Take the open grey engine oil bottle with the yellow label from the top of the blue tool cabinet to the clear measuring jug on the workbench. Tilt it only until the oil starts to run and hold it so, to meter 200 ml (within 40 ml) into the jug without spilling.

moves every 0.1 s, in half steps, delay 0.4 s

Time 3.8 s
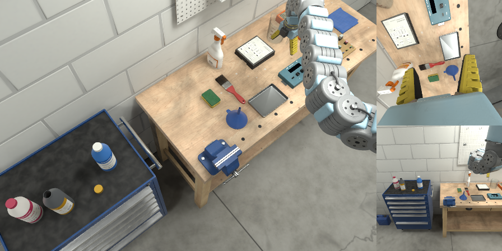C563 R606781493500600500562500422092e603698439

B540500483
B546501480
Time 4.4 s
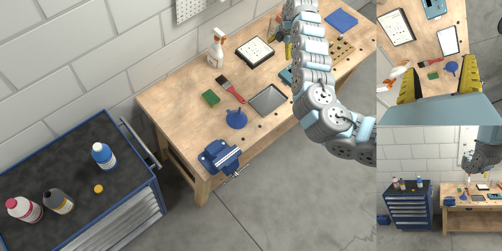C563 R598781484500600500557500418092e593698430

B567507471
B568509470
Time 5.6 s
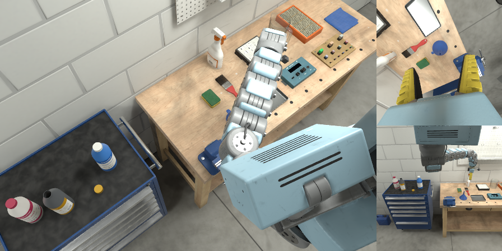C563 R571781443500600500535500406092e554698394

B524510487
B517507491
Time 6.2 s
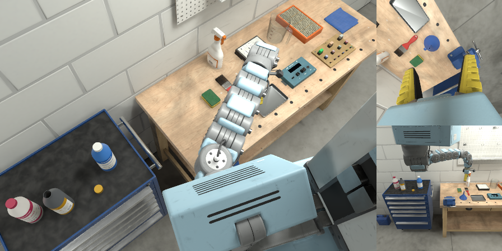C563 R564781429500600500528500404092e541698380

hold
R494500499501498498500
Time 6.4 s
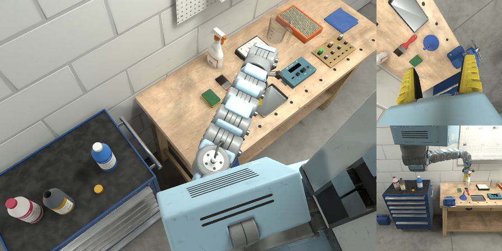C563 R563781428500600500527500404092e540698379

R463500504498494490500
R427498507495488481500
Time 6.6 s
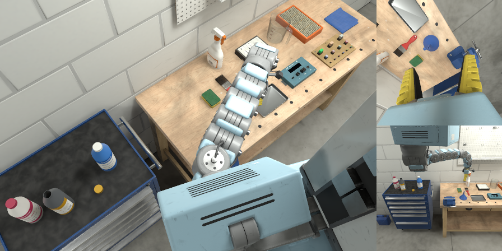C563 R564781428500600500527500404092e540698379

R400498509498484471500
R390498507501482463500
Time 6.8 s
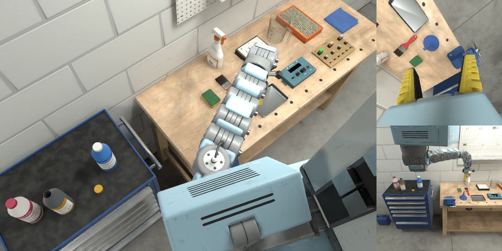C563 R563781428501600500528500404092e540698379

R383498508506480461500
R381498507510480461500
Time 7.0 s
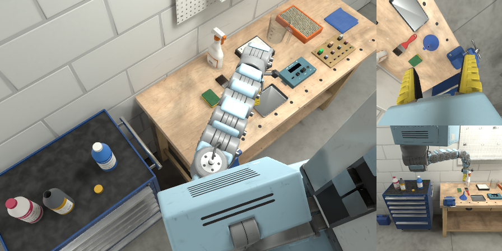C563 R558781429505600499530498405092e537699379

R380496505515478461500
R380498500519476460500
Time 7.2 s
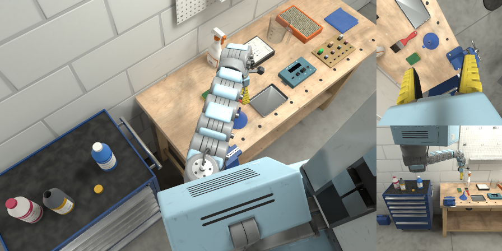C563 R544781430520598499537492408092e516704376

R388496497524476465500
R395496496527476468500e424572423
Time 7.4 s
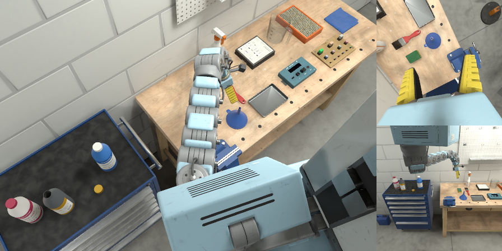C563 R531780431534594505543489410092e501710372

R402494494528474471500
R410494491528474475500
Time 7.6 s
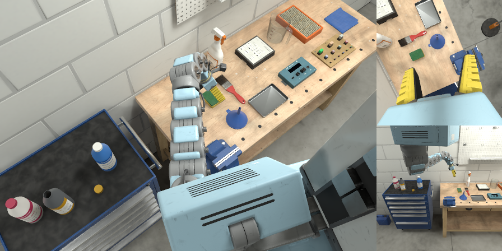C563 R517780431547587515549488414092e488718364

R414494491527474479500
R418494488526474481500
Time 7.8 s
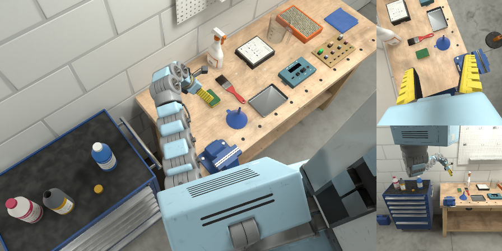C563 R506779431555579527555490417092e480726356

R421494485528472482500
R425494482527470483500
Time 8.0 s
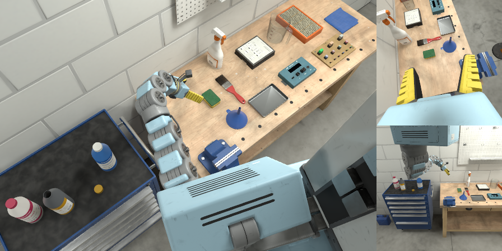C563 R496778430559570541563493422092e475734349

R422494479529468484500
R415492474531464485500
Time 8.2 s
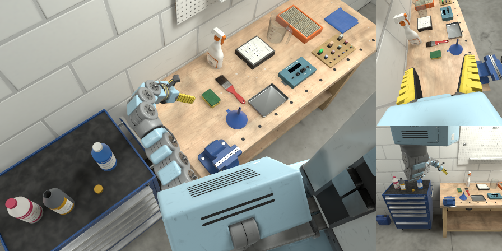C563 R486777429559561553570495428092e473741343

R412494466532460486500
R408490460532456486500
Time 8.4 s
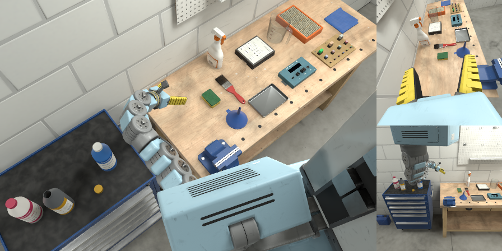C563 R477777427556552565577497436092e474748338

R411490455532454486500
R412490451533452488500
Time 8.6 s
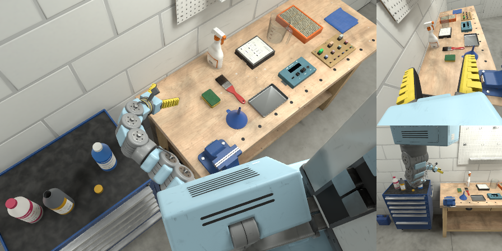C563 R468776424549541577585499447092e475755332

R417492446531450489500
R418490438528448490500e560542483
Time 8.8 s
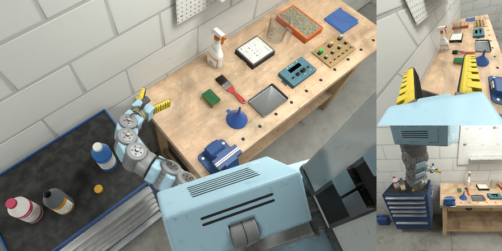C563 R458775419537528588592500461092e478761327

R422490433526448491500e562536488
R423492427524446491500
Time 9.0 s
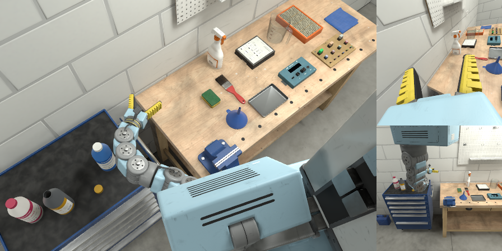C563 R450774415526519595596499473092e480764325

R427496422524446491500
R429498417521444492500
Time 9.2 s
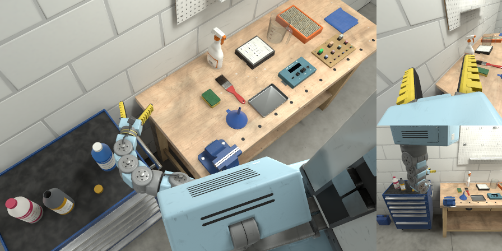C563 R438772407504505600600496496092e489771321

R432504411517444490500e557514505
R433508408516444487500e550514505
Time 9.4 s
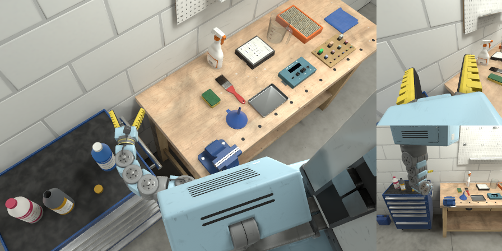C563 R430771399484497599599493515092e495774320

R439514406514442489500e549518502
R439516404512442488500e541510505
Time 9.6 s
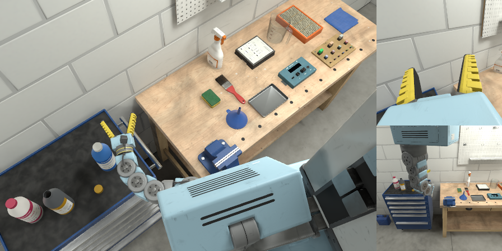C563 R422771389465490593593488534092e501775320

R444526404508442486500e535502511
R446538404505442483500
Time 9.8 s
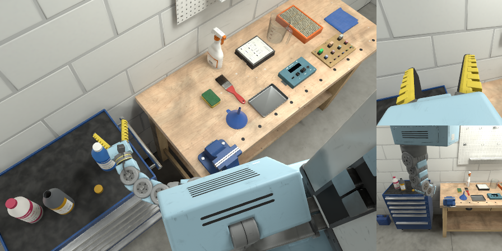C563 R414773379446487583584481551092e506777319

R450548410500442480500
R450554415495444476500
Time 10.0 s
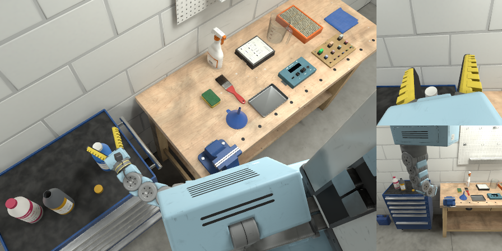C563 R409774371433486573574477563092e508779319

R455562424490446472500
R457568433485448469500
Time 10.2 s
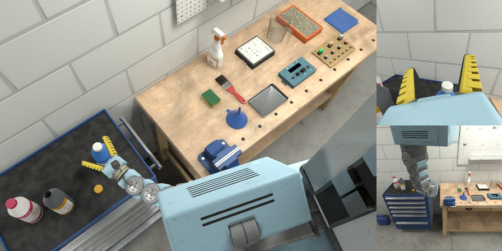C563 R401778357416490553554470579092e512779320

R461572450479456467500
R464570462476462465500
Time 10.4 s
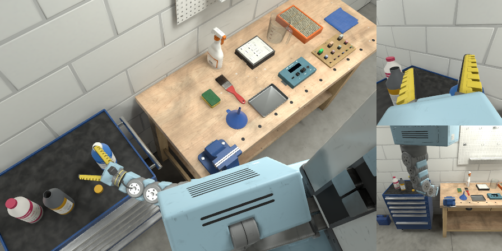C563 R397783350408495540539468586092e513779321

R468560473475470467500
R475552478475478467500
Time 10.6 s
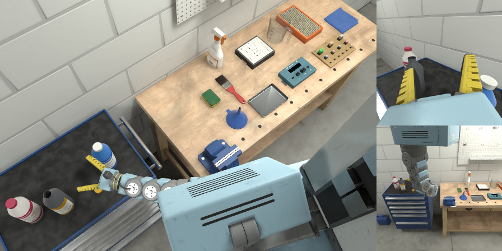C563 R390792339402509517514470594092e510779322

R477538483478486471500
R480532485481490474500
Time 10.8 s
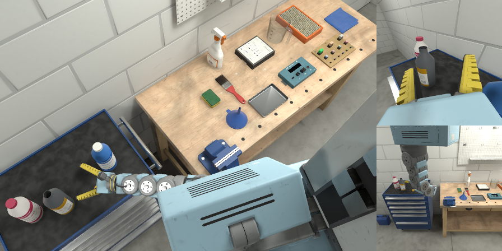C563 R386800334402521502497478598092e505778324

R490520489487494484500
R496506498
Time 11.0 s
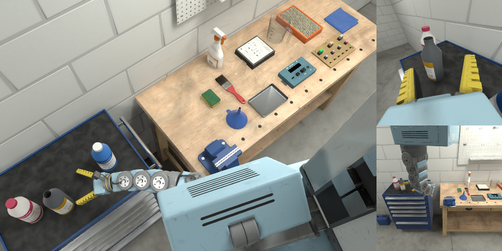C563 R384804332404529493489486598092e502777324

hold
hold
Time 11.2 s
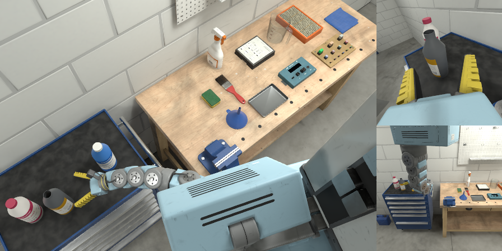C563 R381809330409538484482498598092e494773324

R485516494
R469534486
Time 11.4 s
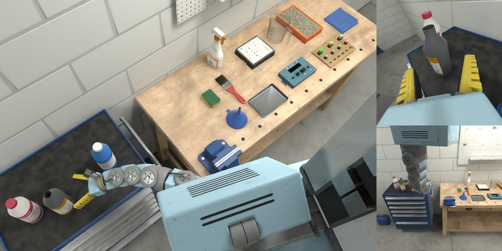C563 R380810330410540483482500598092e492772324

R453538484
R447540488
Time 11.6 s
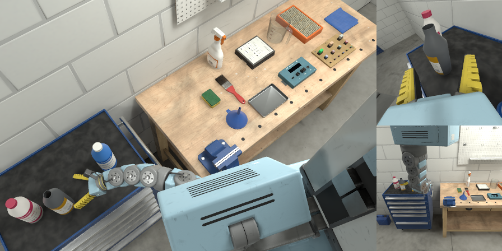C563 R380810330410541483481500598092e492772324

R443534486e429510458
R447530486e428502464
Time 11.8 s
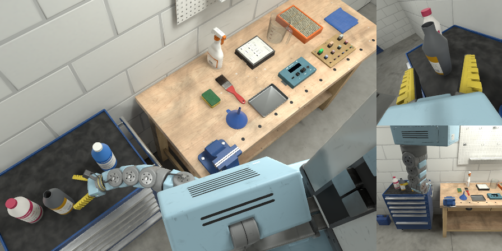C563 R378812328410540483481500598092e491773323

R454524491e434492471
R458518491e438486477
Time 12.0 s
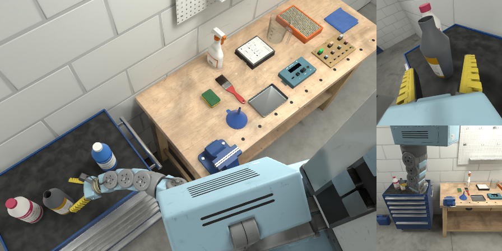C563 R371818327410540483481500598092e480776316

R469518495e452486486
R475512493e461488490
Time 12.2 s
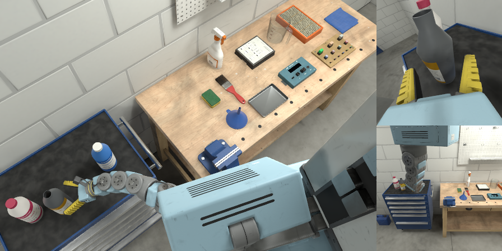C563 R365821325410540483481500598092e472777313

R486506496e479490493
Re490496498
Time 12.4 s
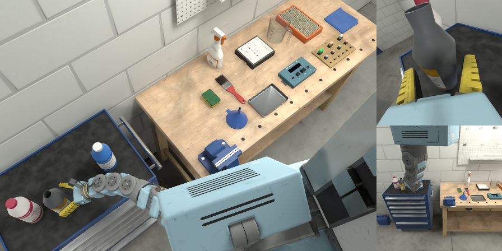C563 R360823324410540483481500598092e465776310

hold
hold
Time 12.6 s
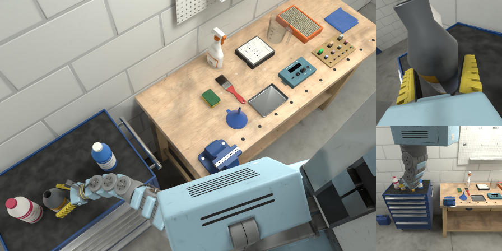C563 R358825324410540483481500598092e461775309

hold
hold
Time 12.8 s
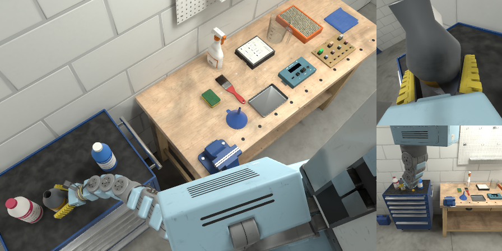C563 R357825323410540483481500598092e460774309

R500500500500500500460
R500500500500500500460
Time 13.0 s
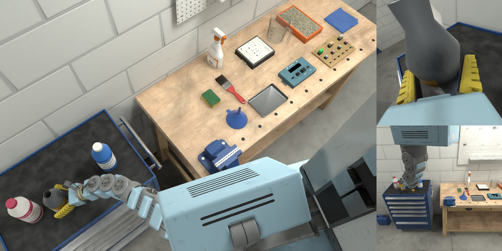C563 R357825323410541483481500598092e460774309

R500500500500500500460
R500500500500500500460
R501500503500500500490
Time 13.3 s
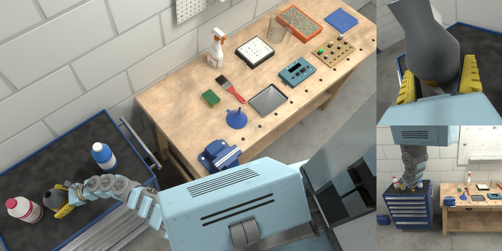C563 R357825323410541483481500598092e460774309

R501500503500500500490
R502490501500500500490
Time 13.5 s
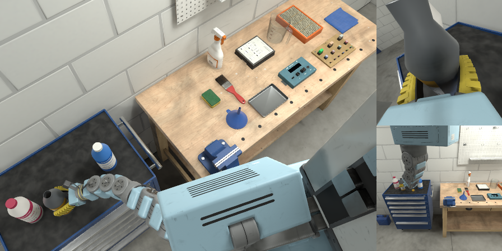C563 R357825323410541483481500598075e460774309

R501472498
R502450494
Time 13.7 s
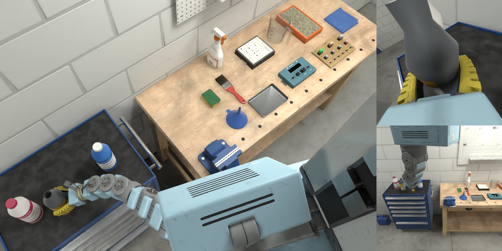C563 R357825323410540483481500598073e460774309

R504430491
R513422480500496500500
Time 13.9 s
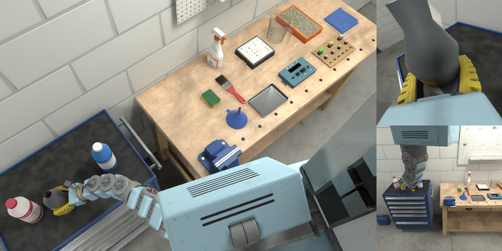C563 R357824324410541483482500598073e460774309

R523424468499492502500
R529430458501486503500
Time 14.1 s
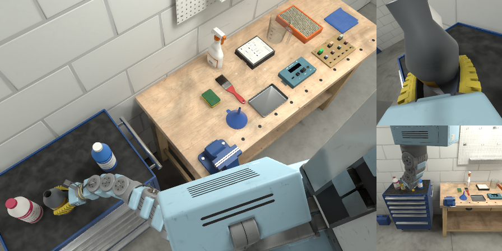C563 R358820323410541483482500598073e463772309

R540442448499478502500
R548452440499474502500
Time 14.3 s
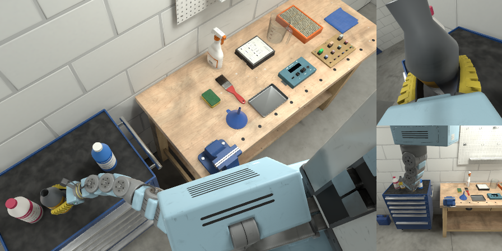C563 R359814322411541483481500598073e465771309

R551468437499476502500
R551482439497478501500
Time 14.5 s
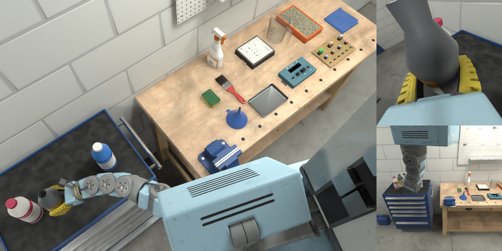C563 R362803317412541478476499597073e473767313

R545488447497482501500
R536494461499486502500
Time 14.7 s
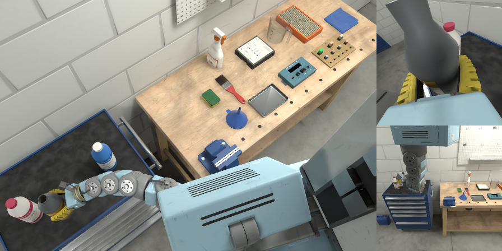C563 R367798310414542470467499594073e479764318

R519494476
R505498498e507534499
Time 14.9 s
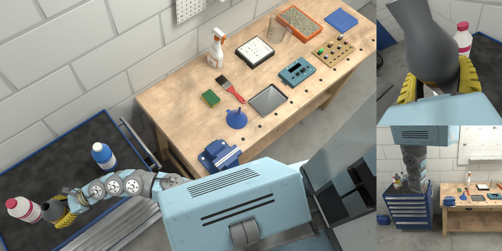C563 R372796304416542465461500592073e481763319

Re502544496
hold
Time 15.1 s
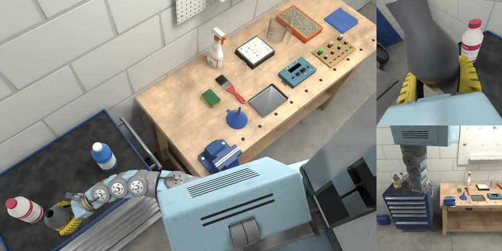C563 R376796298418542460456500590073e485763321

hold
R501500503500498500500
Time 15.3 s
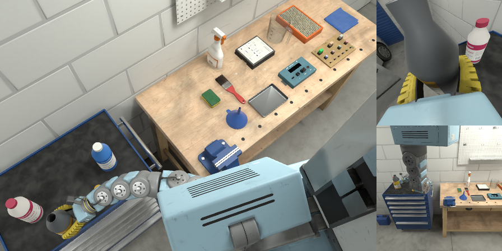C563 R378796296419542458454500589073e488765321

hold
hold
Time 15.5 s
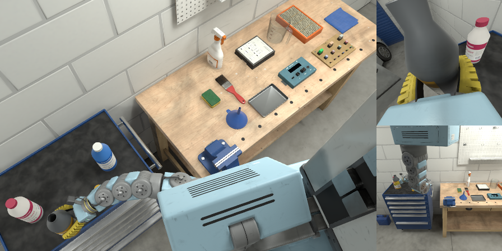C563 R378795296419541458454500589073e487768321

hold
hold
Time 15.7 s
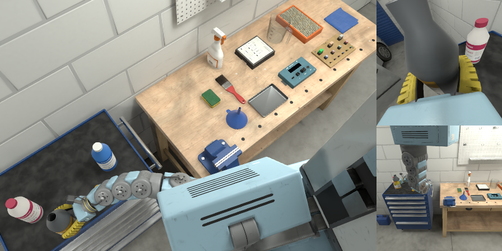C563 R378796296419541458454500589073e487768321

R499496502
hold
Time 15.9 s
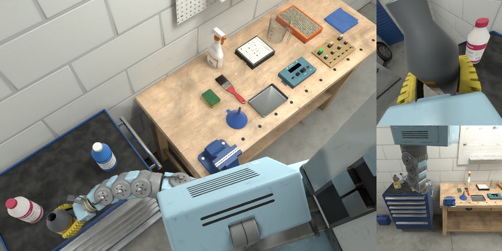C563 R378796296419541457453500588073e487768321

R497496501
hold
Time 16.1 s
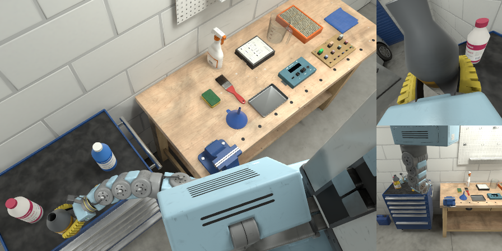C563 R378796296419541457453500588073e487768321

hold
hold
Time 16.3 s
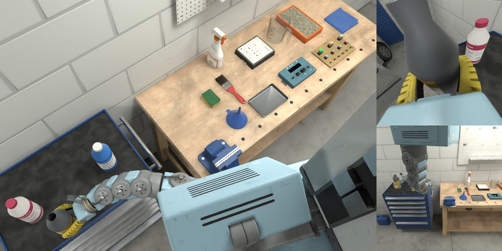C563 R378795296419541457453500588073e487768321

B499499500
B496498499
